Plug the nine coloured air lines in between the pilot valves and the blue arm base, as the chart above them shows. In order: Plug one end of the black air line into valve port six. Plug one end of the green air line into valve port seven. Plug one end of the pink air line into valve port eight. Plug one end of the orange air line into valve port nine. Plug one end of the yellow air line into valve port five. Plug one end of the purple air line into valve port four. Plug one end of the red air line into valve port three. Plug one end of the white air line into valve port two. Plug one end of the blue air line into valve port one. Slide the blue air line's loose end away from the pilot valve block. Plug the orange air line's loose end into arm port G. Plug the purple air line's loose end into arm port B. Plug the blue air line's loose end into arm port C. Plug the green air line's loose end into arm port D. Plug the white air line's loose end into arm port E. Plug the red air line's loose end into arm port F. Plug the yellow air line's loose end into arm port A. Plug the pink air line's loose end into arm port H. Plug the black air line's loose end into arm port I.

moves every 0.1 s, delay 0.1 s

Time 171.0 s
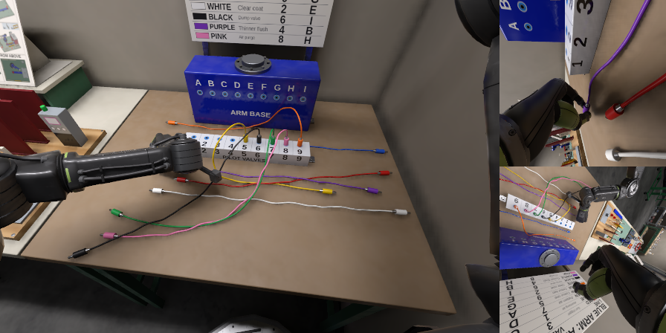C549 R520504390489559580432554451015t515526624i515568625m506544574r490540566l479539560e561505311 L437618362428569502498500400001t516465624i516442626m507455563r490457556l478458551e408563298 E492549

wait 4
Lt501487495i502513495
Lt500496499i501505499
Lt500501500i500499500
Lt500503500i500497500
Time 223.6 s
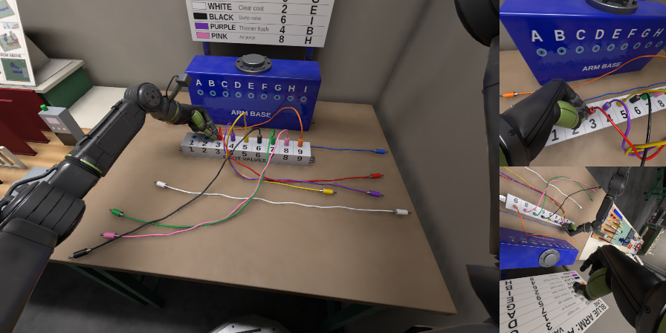C549 R520503390489559580432554451015t515526624i515568625m506544574r490540566l479539560e561504311 L477609383562576479490481402000t514460623i517453624m506455562r490457556l478458551e419579298 E492549

L507512494t504478490i505525486
L507512493t504477490
hold
L506510495
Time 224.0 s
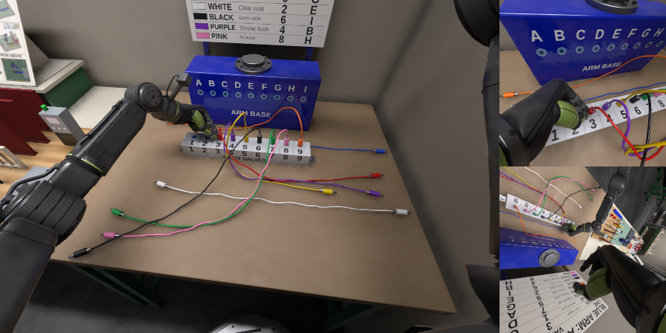C549 R520503390489559580432554451015t515526624i515568625m506544574r490540566l479539560e561504312 L477609384562576479490481402000t514460623i517453624m506455562r490457556l478458551e420579298 E492549

L506501498
L507491500
L507489500t505476489
Lt506481492i505523488
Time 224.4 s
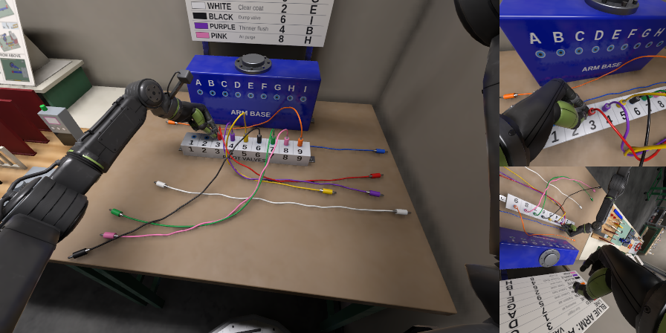C549 R520504390489559580432554450015t515526624i515568625m506544574r490540566l479539560e561504311 L477607384560576477490479403000t511459622i517453624m506455562r490457556l478458551e420577299 E492549

L504496497t506487496i503517492m500500501r500500501l500500501
Lt506492498i502512495m500500502r500501502l501501502
Lt506497500i502507497m500501504r500501503l501501503
L504500497i501508497m500501504r500501504l501502503
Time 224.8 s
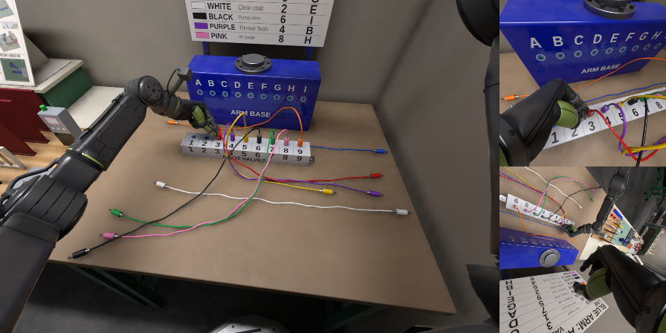C549 R520503390489559580432554451015t515526624i515568625m506544574r490540566l479539560e561504311 L477606384560577478490480403000t510459622i519453624m506455564r490457557l478459552e420576299 E492549

L504503497m500501504r500500502l500500502
Lt505500500i499501499m500500504r500500502l500500502
Lt505506501i498488502m500500505r500500502l500501504
Lt504511501i497479502m500500506r500502506
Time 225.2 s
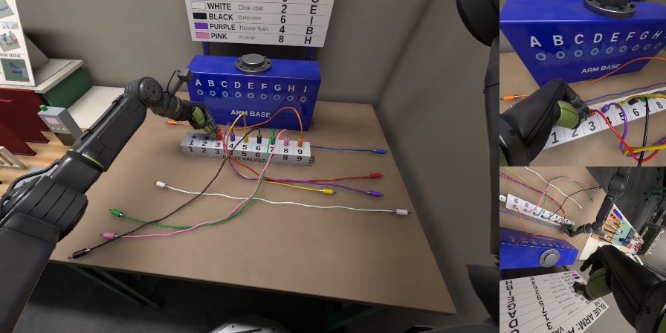C549 R520503390489559580432554451015t515526624i515568625m506544574r490540566l479539560e561504311 L477607384561576478490480403000t511462623i518453624m506457569r490458561l478459555e420577299 E492549

L504501497t504512501i498483500r500502504
Lt504512501i498486498r500501503l501500502
Lt504508501r500500501
Lt501502500i499495500
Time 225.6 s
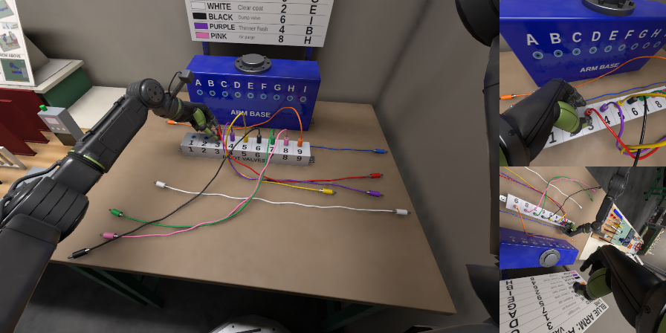C549 R520503390489559580432554451015t515526624i515568625m506544574r490540566l479539560e561504311 L478608384561576477489480403014t515474624i516434625m506457574r490460565l479461559e420577299 E492549

L499498499t500499500i500499501
L497494500i500501501
L494488501t499498500
L489480503
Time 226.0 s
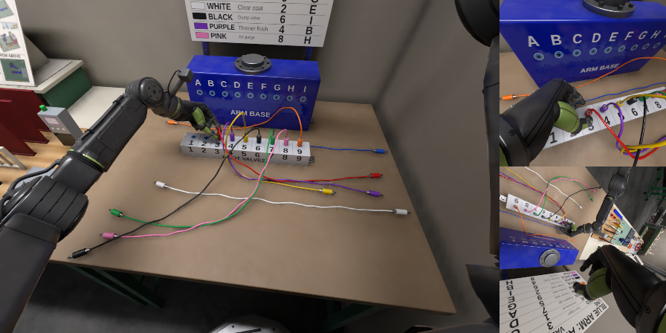C549 R520503390489559580432554451015t515526624i515568625m506544574r490540566l479539560e560504311 L478606384561576477489480403015t516475624i515432626m506457574r490460566l479461560e420577299 E492549

L484476502500500501500
L483478497502501504500e489486500
L483485489504503507500e483491496
L483493481505505511500
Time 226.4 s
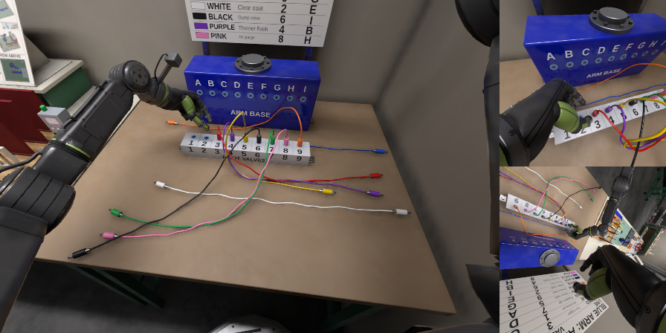C549 R520503390489559580432554451015t515526624i515568625m506544574r490540566l479539560e560504311 L471598384557579478489481402014t515474624i515432626m506457574r490460566l479461560e417572300 E492549

L483500474506506514500
L484503471507506516500
L484504470508507516500
L484504470508507516500
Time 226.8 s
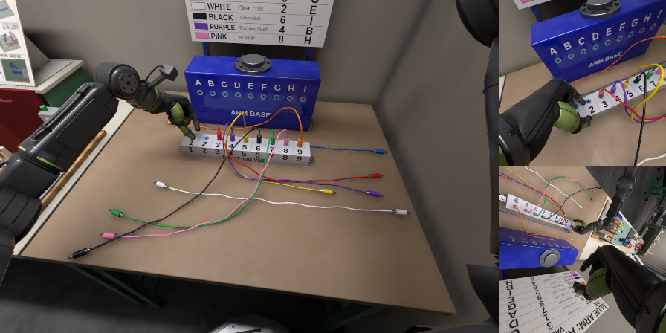C549 R520504390489559580432554451015t515526624i515568625m506544574r490540566l479539560e561505311 L463599374538591483484488402014t515474624i515432626m506457574r490460566l479461560e407572294 E492549

L484505471507507516500
L484504471507506516500
L484504471507506516500
L484505470507507516500
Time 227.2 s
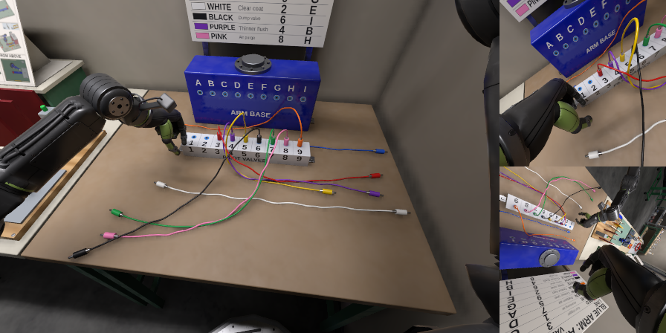C549 R520504390489559580432554451015t515526624i515568625m506544574r490540566l479539560e561505311 L455601362513599492477495403014t515474624i515432626m506457574r490460566l479461560e396572286 E492549

L485506470507507516500
L485506471507506516500
L486507473507506515500
L489511479505505511500e488498485
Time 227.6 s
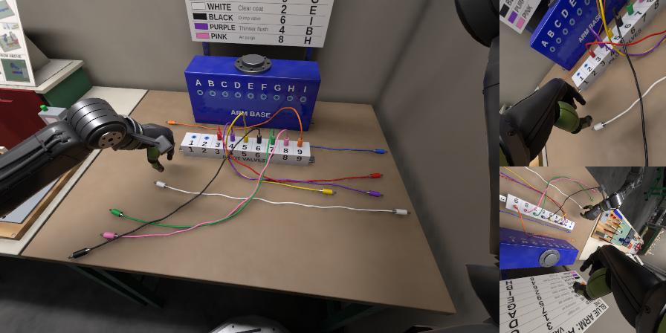C549 R520504390489559580432554451015t515526624i515568625m506544574r490540566l479539560e561505312 L447604350489599503469500405014t515474624i515432626m506457574r490460566l479461560e388572278 E492549

L493516485503503508500
L497514492
L499511497
L500506499
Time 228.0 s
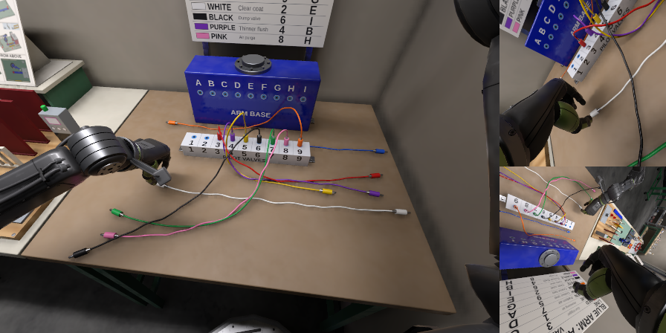C549 R520504390489559580432554451015t515526624i515568625m506544574r490540566l479539560e561505312 L444610345480598508465501406014t515474624i515432626m506457574r490460566l479461560e385572273 E492549

hold
hold
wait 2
L501498500
hold
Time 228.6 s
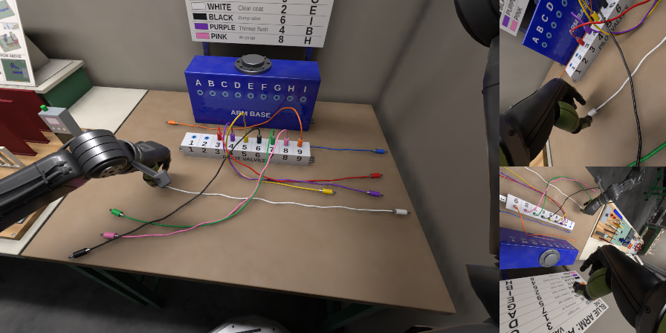C549 R520504390489559580432554451015t515526624i515568625m506544574r490540566l479539560e561505312 L444611345480598508465500406014t515474624i515432626m506457574r490460566l479461560e384573272 E492549

L502498500
hold
hold
hold
L500500499501501504500
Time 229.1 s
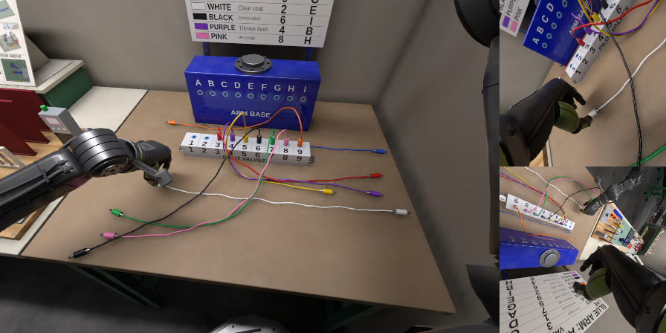C549 R520504390489559580432554451015t515526624i515568625m506544574r490540566l479539560e561505312 L444611345480598508465500406014t515474624i515432626m506457574r490460566l479461560e385573273 E492549

L501502498503501508500
L503505498505500512500
L503507498506500516500
L504507498506501517500
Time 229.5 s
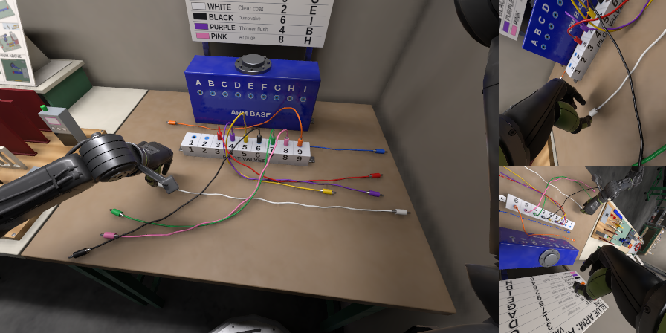C549 R520504390489559580432554451015t515526624i515568625m506544574r490540566l479539560e561505312 L444612345470595512465500406014t515474624i515432626m506457574r490460566l479461560e386574274 E492549

L503507498506501517500
L503508498506501517500
L503509498507500517500
L503510498506500516500
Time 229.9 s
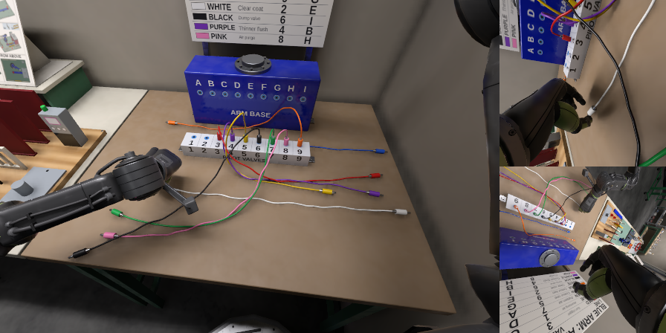C549 R520504390489559580432554451015t515526624i515568625m506544574r490540566l479539560e561505312 L444616345448583520464500407014t515474624i515432626m506457574r490460566l479461560e391577279 E492549

L502511498505500513500
L501509498503500508500
L500507499502500504500e503501503
L500503499
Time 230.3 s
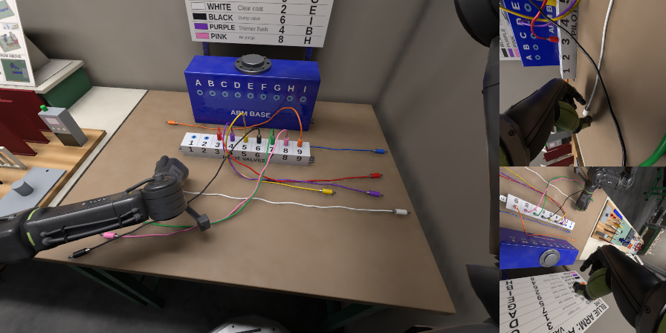C549 R520504390489559580432554451015t515526624i515568625m506544574r490540566l479539560e560505311 L444620345434570525464500407014t515474624i515432626m506457574r490460566l479461560e396581282 E492549

hold
Lt501500500
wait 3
L500500499t502500500
hold
hold
Lt501495500i500505500
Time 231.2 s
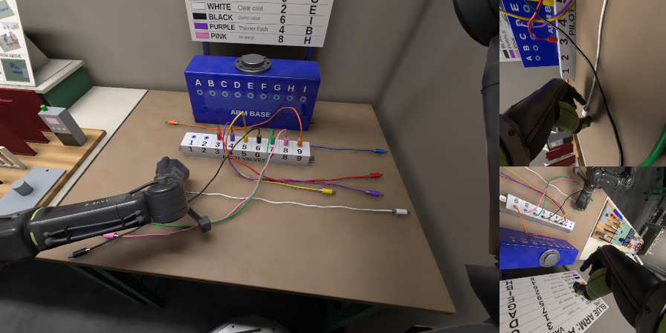C549 R520503390489559580432554451015t515526624i515568625m506544574r490540566l479539560e560504312 L444620345432569526464500407014t514474624i515433626m506457574r490460566l479461560e397580283 E492549

hold
Li501506500
Lt501495500i501507500
Li501507500
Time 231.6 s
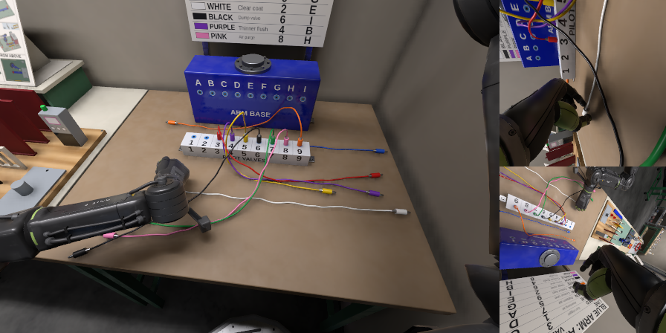C549 R520503390489559580432554451015t515526624i515568625m506544574r490540566l479539560e560504312 L444620345432569526464500407008t515470624i515436626m506457574r490460566l479461560e397580283 E492549

Lt500496500i501508499
Lt500496500i501509499
Lt500499500i501506499
Lt501489496i502514495m500500498r500500499l500500499
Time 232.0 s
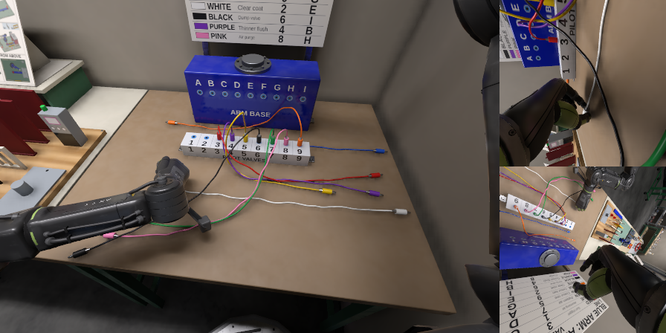C549 R520503390489559580432554451015t515526624i515568625m506544574r490540566l479539560e560504312 L444620345433569527464501407003t515467625i515441627m506457574r490460566l479461560e396580283 E492549

Lt502479492i504523490m500500497r500500497l500500497
Lt504471487i506529485m500500497
Lm500500497r500500497l501500497
Li503529485m500500497r500500497l501499498
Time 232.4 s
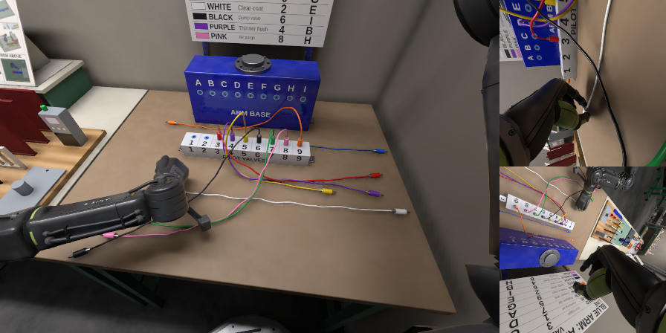C549 R520503390489559580432554451015t515526624i515568625m506544574r490540566l479539560e560504312 L444619346433569527464501407000t514465624i518443626m506457571r490460563l479461557e396580283 E492549

Lt505473489i505529486m500500497l501499498
Lm500500497r500500497l500500498
L499500499
L499496499t506472488m500500497r500499497l500500498
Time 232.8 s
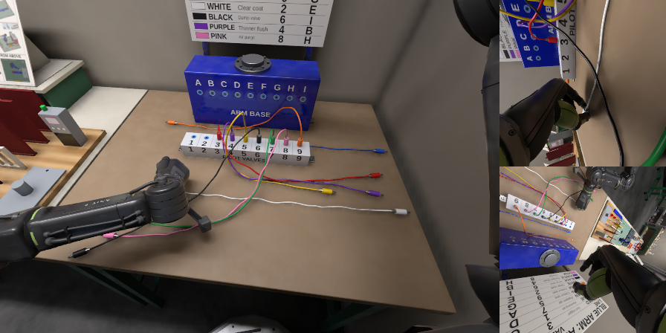C549 R520503390489559580431554451015t515526624i515568625m506544574r490540566l479539560e560504312 L444620345433569527464501407000t514465624i516443626m506456568r490460560l479460554e396580283 E492549

L499490499
L500481499499500499500t505475490i505526488m500500497r500499498l500499498
L501475498499500497500t504484494i503518493m500500497r500499498l500499498
L503476497498499493500t503487496i502514495m500499498
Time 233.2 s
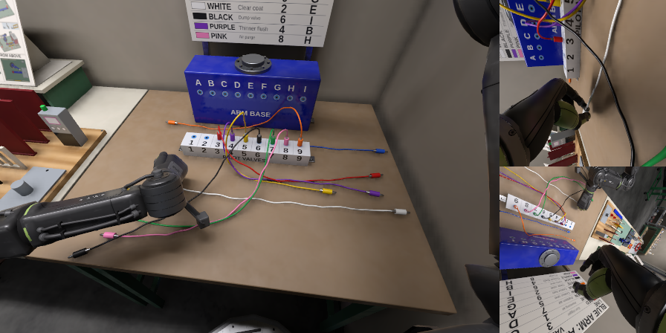C549 R520503390489559580432554451015t515526624i515568625m506544574r490540566l479539560e560504311 L444615345433570526464500407001t515465624i516443626m507456565r490459557l478459552e396578283 E492549

L504481496497498488500m500499498r499499499l500499499
L505486496496498485500r499498499
L506489496496498483500
L506490497496497481500
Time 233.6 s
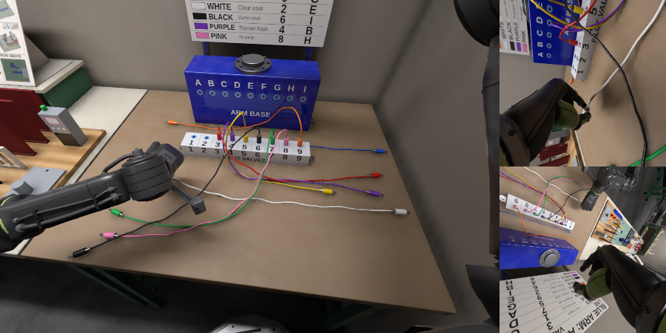C549 R520503390489559580432554451015t515526624i515568625m506544574r490540566l479539560e560504311 L447608344447582521466502406002t516466624i516443626m507455562r490457556l478458551e394576282 E492549

L506491500495497481500
L506491505495498482500e494496495
L507491510496498482500
L508491514496497481500
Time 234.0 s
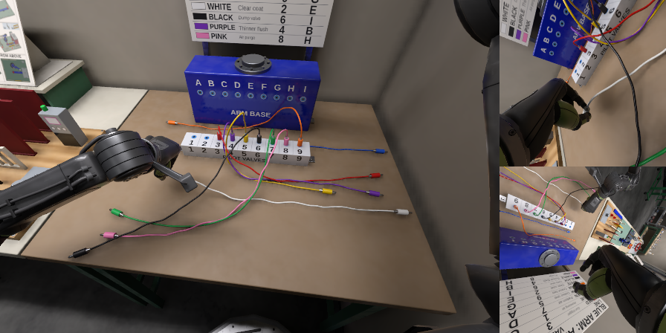C549 R520504390489559580432554451015t515526624i515568625m506544574r490540566l479539560e560505312 L450605345470595513470504405002t516466624i516443626m507455562r490457556l478458551e391575280 E492549

L508492516495497481500
L508491516495498481500
L508491515496498482500
L508492515496497482500
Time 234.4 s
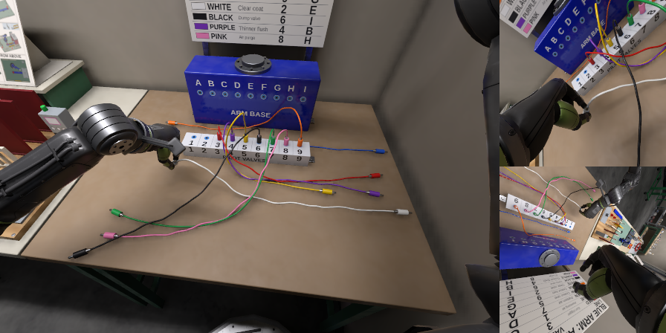C549 R520504390489559580432554451015t515526624i515568625m506544574r490540566l479539560e561505311 L454602351498600505475504403002t516466624i516443626m507455562r490457556l478458551e391575279 E492549

L508492516496497481500
L507493516496498481500
L508493516496498482500
L508493520496497482500
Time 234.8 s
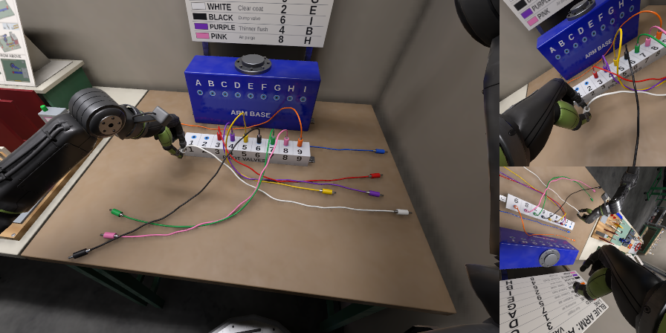C549 R520504390489559580432554451015t515526624i515568625m506544574r490540566l479539560e561505311 L459599358525597499480504402002t516466624i516443626m507455562r490457556l478458551e393578280 E492549

L509493525496497482500
L510493531496498481500
L511493534496498482500
L511495534496497483500t502484495i502515495
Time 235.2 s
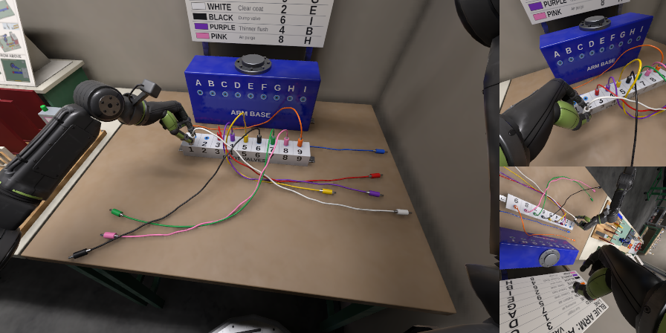C549 R520504390489559580432554451015t515526624i515568625m506544574r490540566l479539560e561505311 L463596370551586494484502401002t516466624i516443626m507455562r490457556l478458551e399580285 E492549

L510497531497497484500t502481493i503518493
L507504523498498488500t503479492i504521491
L504510514499498493500t503477491i504524490
L502511505500499496500t503479492i504522491
